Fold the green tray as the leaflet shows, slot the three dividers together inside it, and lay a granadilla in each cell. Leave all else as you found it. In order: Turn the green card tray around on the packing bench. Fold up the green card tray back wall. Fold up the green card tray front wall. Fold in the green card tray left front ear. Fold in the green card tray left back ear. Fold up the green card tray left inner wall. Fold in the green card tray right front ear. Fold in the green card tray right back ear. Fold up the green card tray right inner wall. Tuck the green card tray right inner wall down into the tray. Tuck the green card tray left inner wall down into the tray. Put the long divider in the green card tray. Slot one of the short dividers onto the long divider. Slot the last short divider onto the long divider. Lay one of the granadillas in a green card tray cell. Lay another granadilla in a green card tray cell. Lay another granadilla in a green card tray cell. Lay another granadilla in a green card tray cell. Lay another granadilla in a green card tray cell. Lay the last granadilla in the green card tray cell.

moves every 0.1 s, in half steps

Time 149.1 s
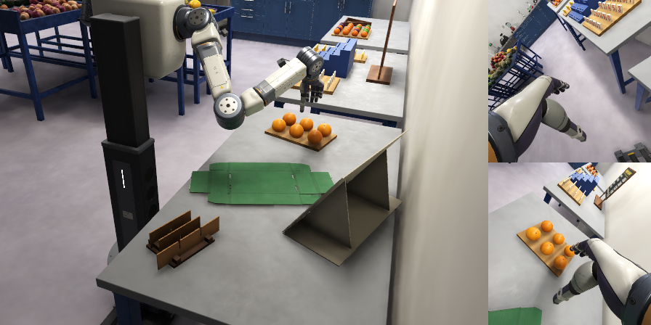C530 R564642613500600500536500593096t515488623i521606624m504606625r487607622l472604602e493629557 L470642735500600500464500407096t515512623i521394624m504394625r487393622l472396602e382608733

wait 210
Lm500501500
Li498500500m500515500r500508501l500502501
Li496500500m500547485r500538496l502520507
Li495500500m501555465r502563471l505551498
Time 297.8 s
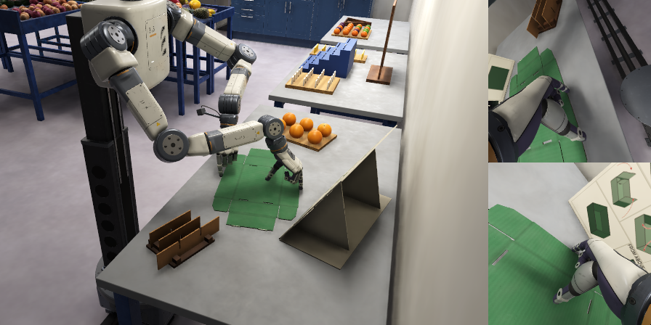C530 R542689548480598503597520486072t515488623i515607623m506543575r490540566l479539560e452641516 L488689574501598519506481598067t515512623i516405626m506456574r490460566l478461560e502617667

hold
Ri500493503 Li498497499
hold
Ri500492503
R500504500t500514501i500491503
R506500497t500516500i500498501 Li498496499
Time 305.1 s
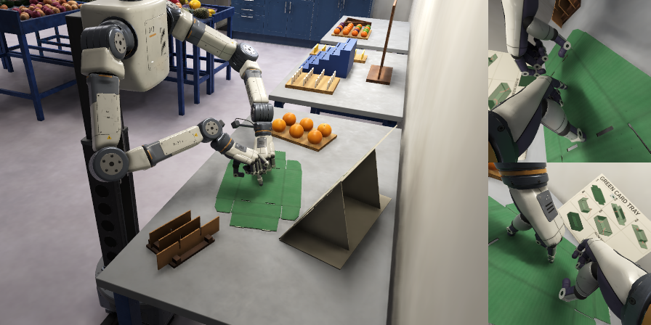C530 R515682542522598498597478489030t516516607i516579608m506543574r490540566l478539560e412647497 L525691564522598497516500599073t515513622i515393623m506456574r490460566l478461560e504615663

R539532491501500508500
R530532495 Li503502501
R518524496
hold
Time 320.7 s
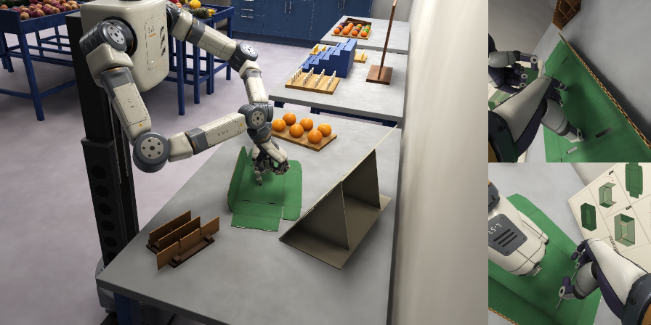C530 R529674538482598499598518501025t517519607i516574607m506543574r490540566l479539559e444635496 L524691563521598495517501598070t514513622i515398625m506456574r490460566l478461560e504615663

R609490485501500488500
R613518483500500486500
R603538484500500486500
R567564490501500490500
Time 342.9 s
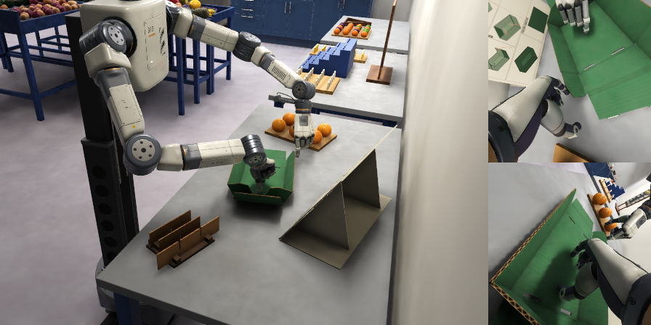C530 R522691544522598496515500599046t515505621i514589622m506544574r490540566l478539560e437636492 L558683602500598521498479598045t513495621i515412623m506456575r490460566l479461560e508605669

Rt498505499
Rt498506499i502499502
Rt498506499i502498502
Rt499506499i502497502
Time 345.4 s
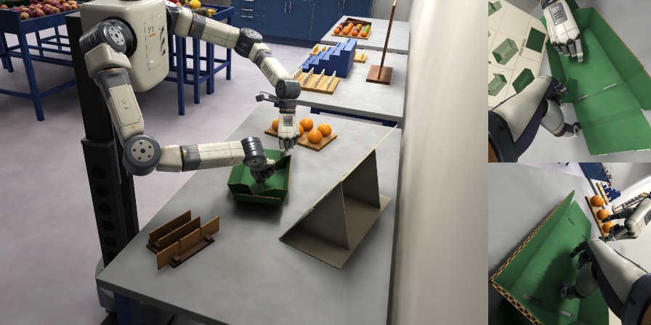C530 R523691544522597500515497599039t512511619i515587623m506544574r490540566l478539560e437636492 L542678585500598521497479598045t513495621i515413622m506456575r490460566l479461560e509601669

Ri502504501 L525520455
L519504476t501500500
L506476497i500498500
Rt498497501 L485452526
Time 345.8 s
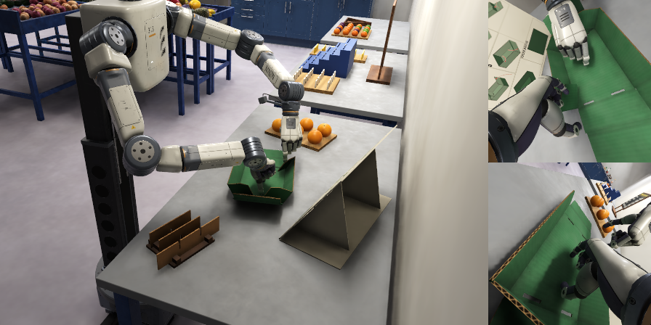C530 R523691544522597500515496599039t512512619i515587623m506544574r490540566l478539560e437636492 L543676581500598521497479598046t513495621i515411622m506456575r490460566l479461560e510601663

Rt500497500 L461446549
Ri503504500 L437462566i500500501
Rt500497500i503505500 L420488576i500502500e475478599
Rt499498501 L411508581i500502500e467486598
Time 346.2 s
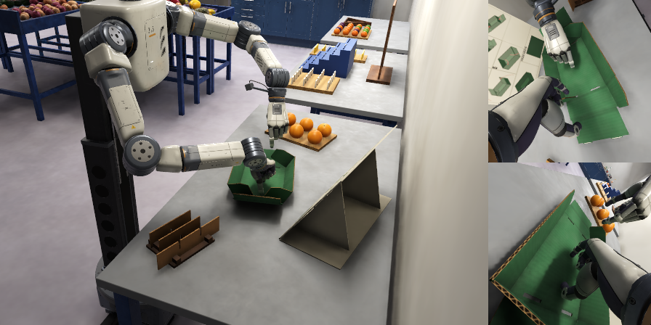C530 R523691544522597500515497599040t512511618i515588622m506544574r490540566l478539560e437636492 L530669595501598521497479598046t514495621i515411622m506456575r490460566l479461560e507596680

Rt498498501i502504501 L409514581e460490593
Rt500498500 L408518579e455498586
Rt500498500 L408522577e451496584
Rt499498500 L412544560e457512561
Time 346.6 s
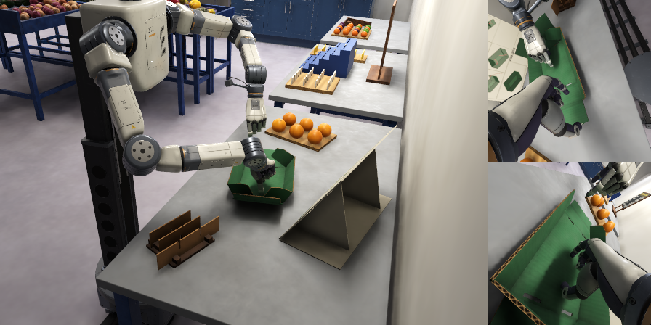C530 R523691544522597500515497599040t511511618i515588622m506544574r490540566l478539560e437636492 L510672610501598521497479598046t514495621i515412622m506456575r490460566l479461560e499595698

Rt500499501 L419570533
Ri502504502 L445580510
L482570500
Rt501499500 L522536496
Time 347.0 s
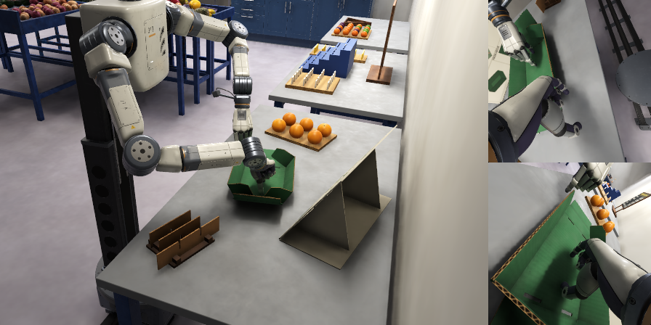C530 R523691544522597500515497599039t511512619i515588623m506544574r490540566l478539560e437636492 L501686613500598521497479598046t514495621i515412622m506456575r490460566l479461560e494601701

L545504493
L560476483
Rt500499500 L565468472
L555466453
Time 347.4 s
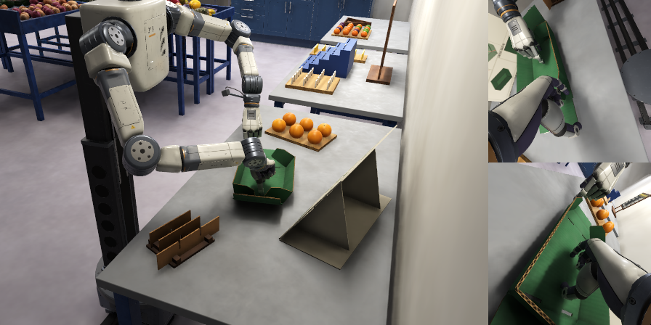C530 R523691544522597501515496599040t511511619i515588623m506544574r490540566l478539560e437637492 L511681609500598521497479598045t514495621i515412622m506456575r490460566l479461560e497600698

Rt499499501 L541470437
L522480427e533500440
L507488423e531502438
Rt498499500 L492500428i500498500
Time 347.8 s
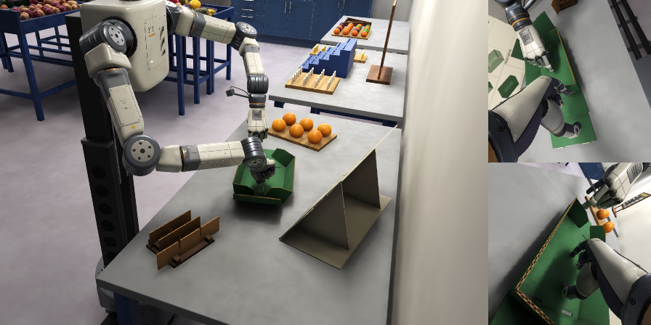C530 R523691544522597500515496599039t511512619i515588623m506544574r490540566l478539560e437636492 L514677595500598521497479598045t514495621i515413622m506456575r490460566l479461560e503599687

L481510436
L474516451i500497500
Ri503505500 L472518465
L486504483
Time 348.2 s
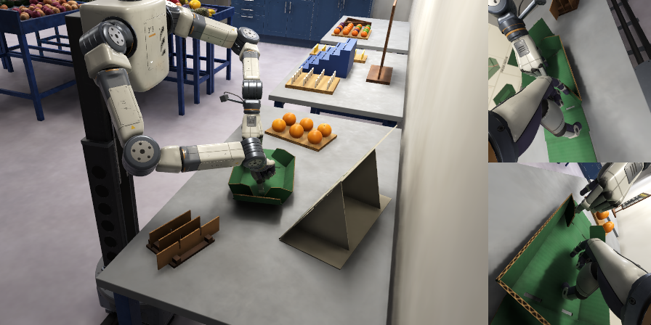C530 R523691544522597500515496599040t509512619i515589622m506544574r490540566l478539560e436636492 L508679586500598521497479598046t514495621i515411622m506456575r490460566l479461560e506603679

L504480498
Ri503504501 L523450511
Rt502499500 L528434519
L524444517
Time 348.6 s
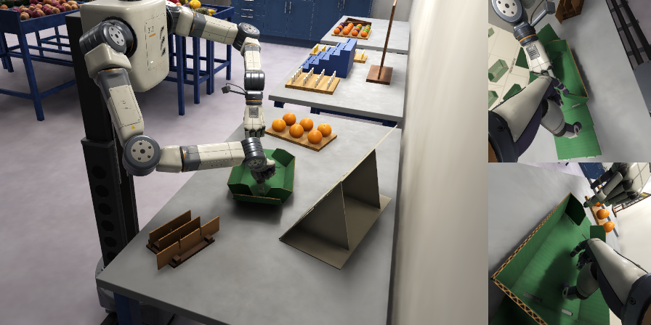C530 R523691544522597500515496599040t510512618i515589622m506544574r490540566l478539560e437636492 L512669589500598521497479598046t514495621i515410622m506456575r490460566l479461560e506599681

L515472510i500501500
Ri502503502 Le502490502
hold
Rt502499501
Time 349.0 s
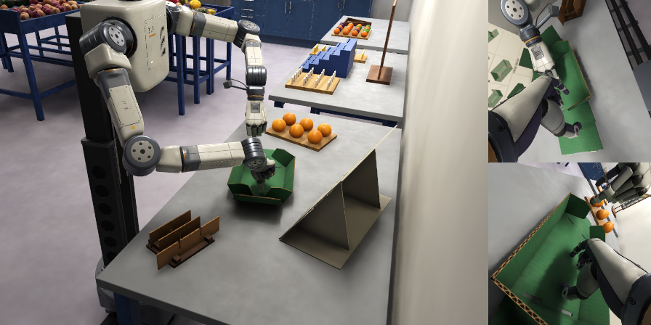C530 R523691544522597501515496599040t511511618i515588622m506544574r490540566l478539560e437637492 L512667589500598521497479598046t514495621i515411622m506456575r490460566l479461560e506596682

Rt502499500
L513504511496504502500t501496495i501509487
Rt502499500 L528506531490508501500t501494491i501510485
Rt502500501 L547508559482516502500t501495491i500503492
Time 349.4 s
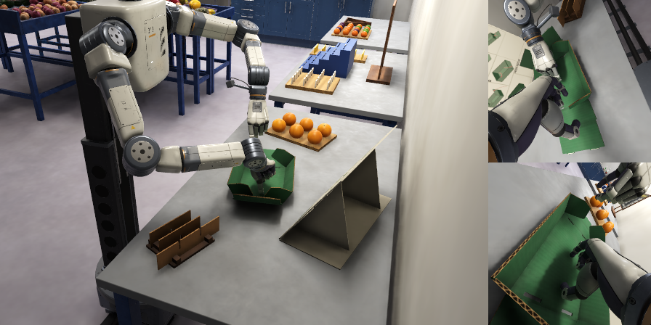C530 R523691544522597501515496599041t511511618i515589623m506544574r490540566l478539560e437637492 L515667593500599517501483599036t515489615i516421610m506456575r490460566l479461560e505596685

L566510587474524503500t501496492i500501496
Rt501499501 L576522598468526504500t501497496i500501499
L573542592470524503500t500495501i501507497m500500498r500500499l500500499
L554568568478520503500t500498498i500500499m500500499r500500499l500501500
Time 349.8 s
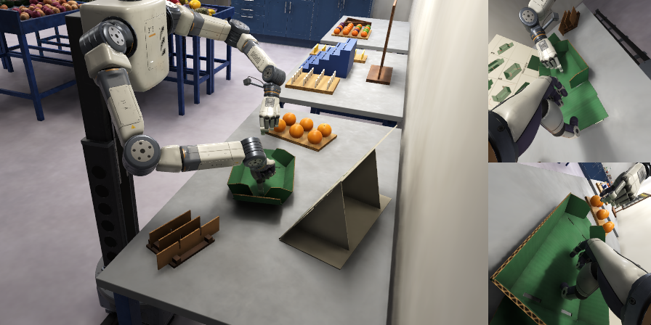C530 R523691544522597500515496599040t512511619i515588623m506544574r490540566l478539560e437636492 L527673610500600498517502599029t515485611i516424608m506456574r490460566l479461559e496599700

L530586533t500496499i500503499l500500499
Rt501500500i502504500 L511586507496504500500t501500496i500497500m500500501r500500501l500500501e498538480
L506570497t500501498
L504544498
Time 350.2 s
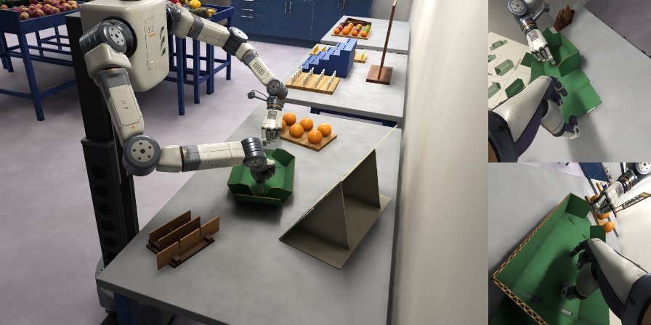C530 R523691544522597500515497599040t512511619i515589622m506544574r490540566l478539560e437636492 L529687612499600494520506598030t516484607i516422607m506456574r490460566l478461560e494606698

L504524500
Rt500499500
hold
Rt499500500 L504502498
hold
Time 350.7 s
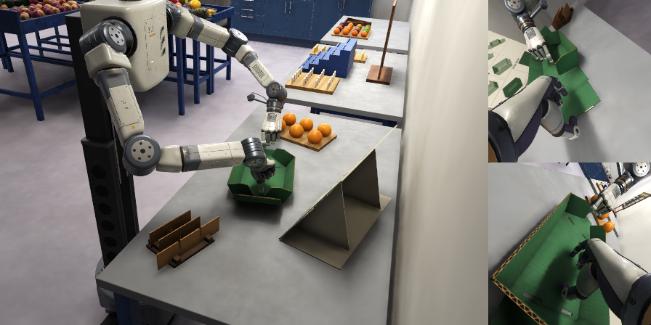C530 R523691544522597500515497599041t511511618i515589622m506544574r490540566l478539560e437636492 L529689613499600495520505598031t516484607i516421607m506456574r490460567l478461560e494608697

hold
Ri502502502
Rt500500501
Rt501500500
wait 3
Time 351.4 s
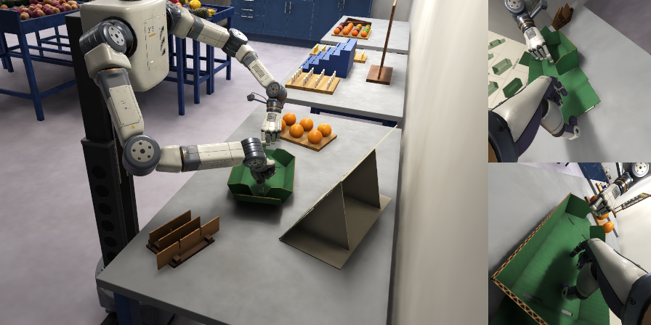C530 R523691544522597501515496599040t511511618i515588623m506544574r490540566l478539560e437636492 L529688612499600495520505598031t516484607i516421607m506456574r490460567l478461560e494608697

L504502500
Rt500500501
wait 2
Rt499500500 L504522498500504500500
Rt499499500 L502540498500508500500
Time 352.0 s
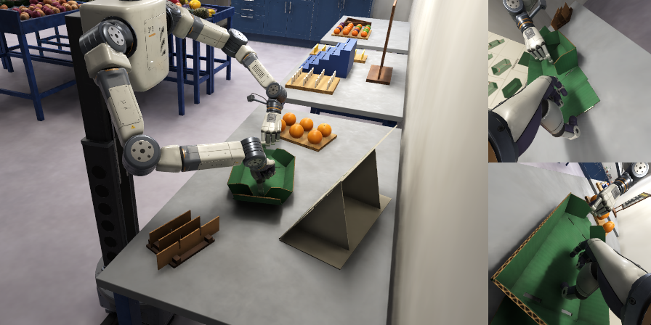C530 R523691544522597500515497599040t511511619i515588623m506544574r490540566l478539560e437636492 L529690612500600495521505598031t516484607i516421607m506456574r490460567l478461560e494608697

L502546496
L504538496
Rt498500500 L503524492
Rt500499500i502502500 L503512488
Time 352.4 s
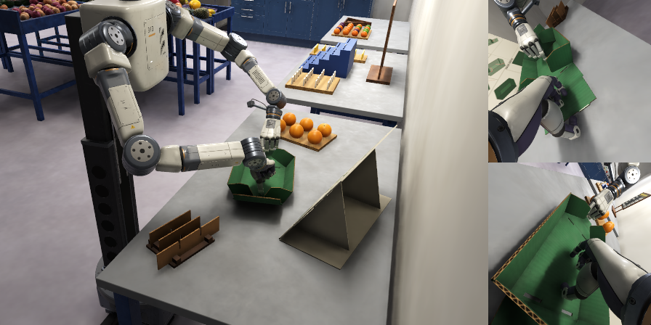C530 R523691544522597500515496599040t510511619i515588623m506544574r490540566l478539560e437636492 L529695611500600495523505597031t516485607i516422607m506456574r490460567l478461560e494612694

Rt498500500 L502512480
L501512478498500502500
Rt501500500 L500508484487500506500
Rt499500500 L499506488473502509500
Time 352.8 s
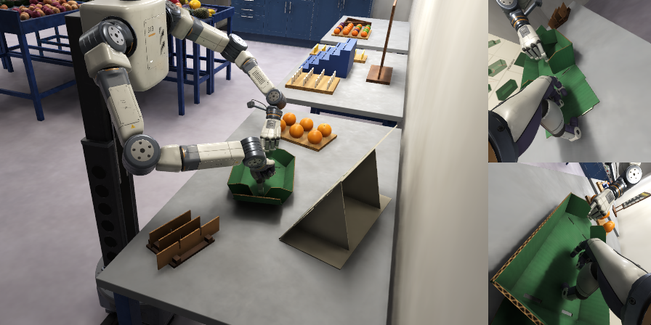C530 R523691544522597500515497599041t510510619i514588622m506544574r490540566l478539560e437636492 L529695610499600490522510597033t517487608i516421607m506456574r490460567l478461560e494613693

Ri503503502 L501504492465502512500t499497499
Rt501500500 L501502492463502510500t499496499
L501498492463500510500e476534501
Rt504497502 L501496492467500510500t498495499
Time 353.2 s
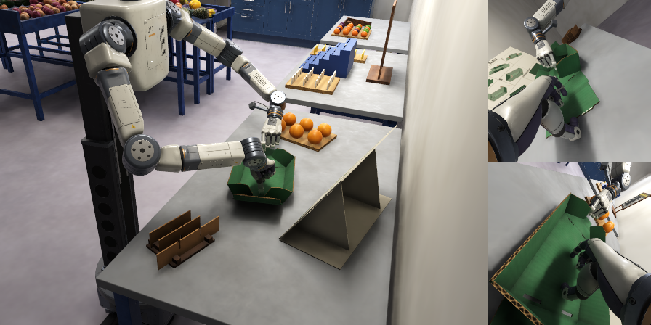C530 R523691544522597500515496599040t510510619i515587622m506544574r490540566l478539560e437636492 L529693610494595469521532592033t517487608i516421607m506456574r490460567l478461560e489619695

Rt504496502 L501490490
Rt504495502i503505501 L499480488492502503500
Rt503496502 L500468486t499494498
Rt503497501i502506501 L500458482t499494498
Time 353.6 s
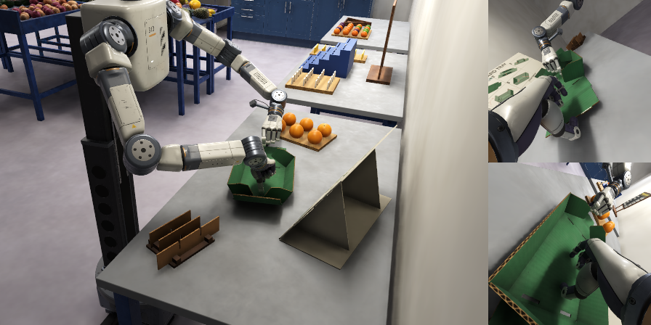C530 R523691544522597499515498599040t512510620i516587623m506544574r490540566l478539560e437636492 L529688610492593464521537591031t516485608i516421607m506456574r490460567l478461560e487619697

Rt503496501 L499448474t499494498
Ri502507501 L496440464
Rt504495500i501507500 L497432456e517470504
Rt504495500 L495428442t499498499e524468495
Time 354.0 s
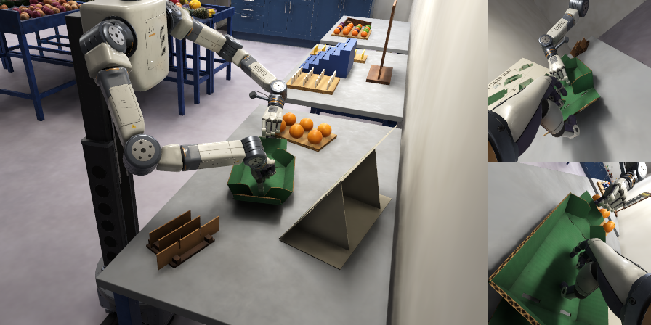C530 R523691544522597499515498599040t512510620i516588623m506544574r490540566l478539560e437636492 L527676604492593464522537590028t515482606i516421607m506456574r490460567l478461560e489614699

Rt503495500 L494430426
L490440417t499500500
Rt502497500i501506501 L490456411504500500500t500501500
Rt501498500i501506501 L492472412508500499500
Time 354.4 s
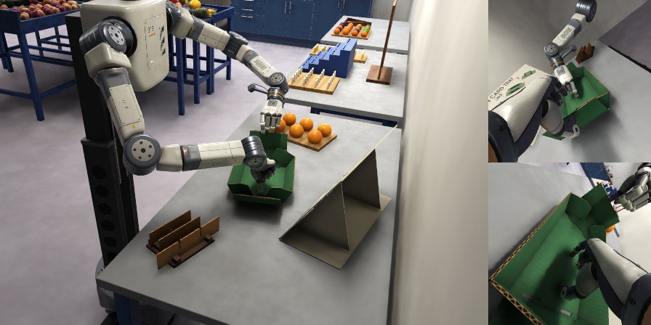C530 R523691544522597499515498599042t513509619i515588622m506544574r490540566l478539560e437636492 L525665589492593465522536591028t515482606i516421607m506456574r490460567l478461560e495610694

Rt500499500 L492488410510500499500t501502500e542484443
Rt501499500i501506501 L493498418508500499500t501502501e538486441
Rt501500500 L496504448506500499500
Rt501500500 L501504478t500502500
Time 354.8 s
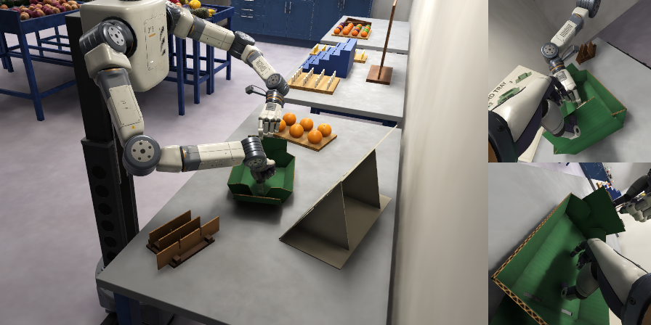C530 R523691544522597500514497599041t512510619i515589622m506544574r490540566l478539560e437636492 L523664576493595470522530593030t516484607i516421607m506456574r490460567l478461560e502607684

Lt500501500
Rt500501500 L506504501
hold
hold
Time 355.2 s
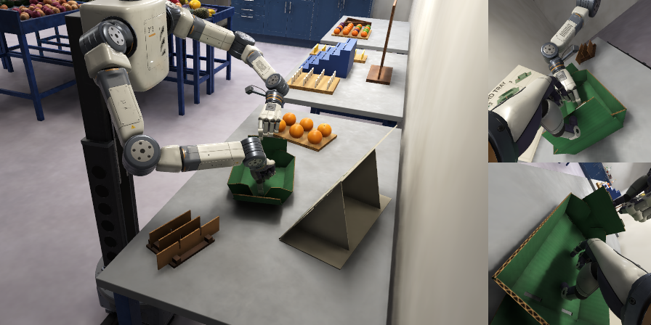C530 R523691543522597500515497599041t512511619i515589622m506544574r490540566l478539560e437636492 L523664576493595470522531593031t516485607i516421607m506456574r490460567l478461560e502607683

Ri502504501
L508504499
hold
Ri502503501
Rt500501500
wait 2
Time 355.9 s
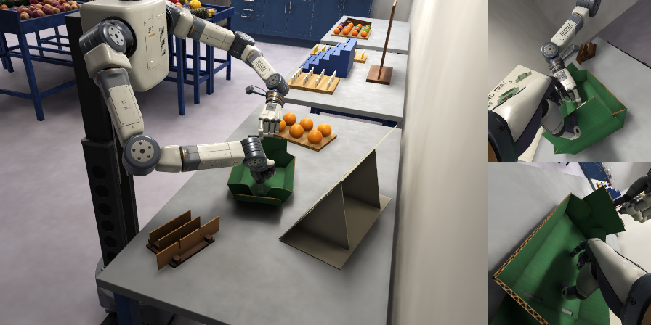C530 R523691543522597500515497599041t512511619i515589622m506544574r490540566l478539560e437636492 L523664576493595470522531593031t516485607i516421607m506456574r490460567l478461560e502607683

R498516500t499501500i502502501 L511504529504496500500
R498494500 L517502558508492499500
R500448502t500499500 L519502578510494497500t499499500
R502400502496502500500t503496502i502500500 L513502577510494499500
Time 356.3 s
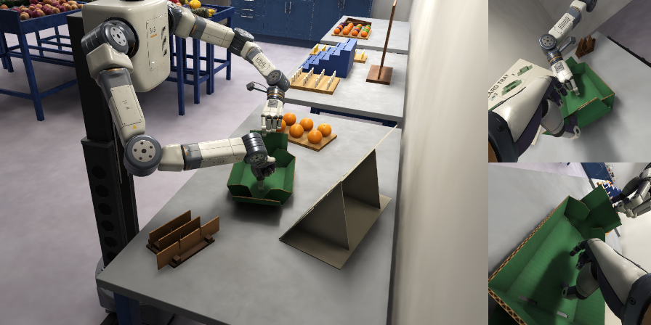C530 R523686544521598498515499599042t511511619i516591623m506544574r490540566l478539560e437635491 L526664587495597475519526595031t516485607i516421607m506456574r490460567l478461560e500605690

R506382495502514498500t504495502i499498499 L498502569510478501500e478468557
R507406489508528497500t503496502i498497499 L487502560510456503500e475454563
R514446484512542497500t501497501 L482502550508446503500t501500500e475446563
R520480484516550496500e469504490 L483502548508444503500e472458556
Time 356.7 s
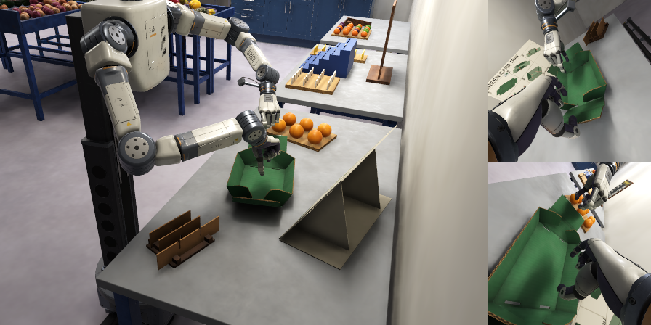C530 R525669542522597499535493593046t515506621i515589622m506544574r490540566l478539560e435631486 L524664599500598480491520598030t516484607i516421607m506456574r490460567l478461560e495597702

R520500484518554496500 L481502546507446505500e462488551
R522502483517554494500 L481500546507446505500e449516550
R520502484517556492500 L481502548509446505500e445532545
R522500483517558492500 L484502552510442503500e446528540
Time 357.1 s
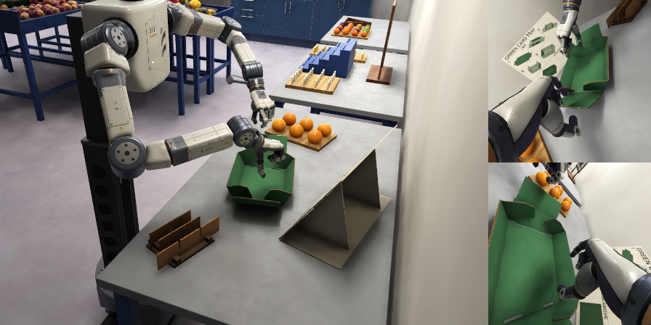C530 R529669538526596502566481573046t514505621i515588622m506544574r490540566l478539560e429635486 L520664608503599486457514589030t516484607i516421607m506456574r490460567l478461560e486598711

R522502483519560492500t499500500 L486502554510440503500
R524502483519560494500 L486502554508438503500
R522502483519560494500 L488500550508442503500
R524502481519560494500 L487500544508448503500
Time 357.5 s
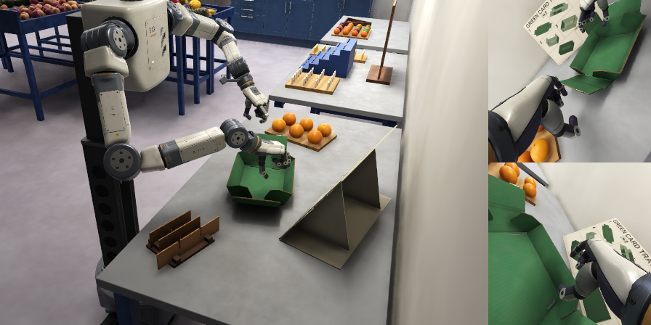C530 R534669535531595503588470538046t514505621i515588622m506544574r490540566l478539560e423643494 L517664619505600494425508566030t516484607i516421607m506456574r490460567l478461560e477602717

R520506484517558492500 L490500535506458501500
R519508486515552494500 L493502525504470502500
R515516490512540497500 L496502515504482502500
R509528493506524497500
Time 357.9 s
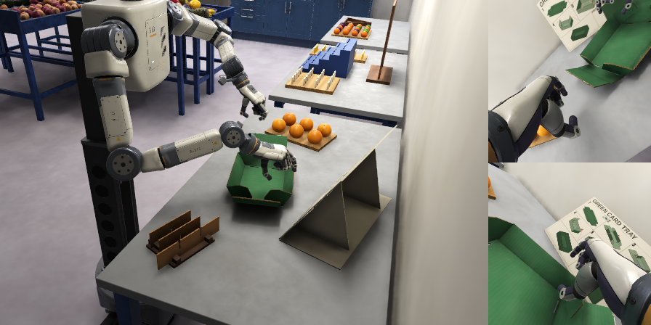C530 R538671532535594502593465505046t514505621i515588622m506544574r490540566l478539560e420652509 L516665623505600497414505551030t516484607i516421607m506456574r490460567l478461560e475603718

R504528498 L500500500
R502516500500504500500 L500500500500500500500
hold
hold
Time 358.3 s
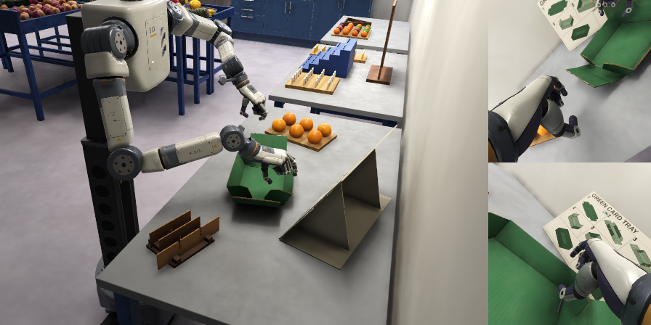C530 R538674532536593501593464502046t514505621i515588622m506544574r490540566l478539560e419654512 L516665623505600498414505550030t516484607i516421607m506456574r490460567l478461560e475603718

hold
hold
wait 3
R498500500 L498500500
R496498500 L494498501
